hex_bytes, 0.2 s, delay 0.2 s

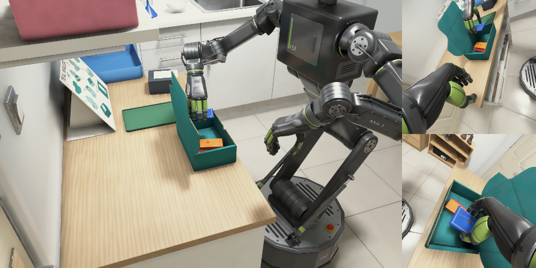R -17 665 1057, 0 100 2, 8 2 -100, 55, tips 14 14 124, 22 83 126, 4 84 125, -13 78 121, -27 88 110. L 220 597 745, 1 100 1, 87 0 -49, 31, tips 15 -24 124, 21 -70 126, 4 -70 125, -12 -70 122, -27 -72 110. Base. Camera 1589, -2 59 81, 100 3 0

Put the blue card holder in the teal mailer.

84A9678CB7FB7F981B958800800800800800800800800800800800800800800800800800800800800800AE0800800800800800800800800800800800800800800800800800800
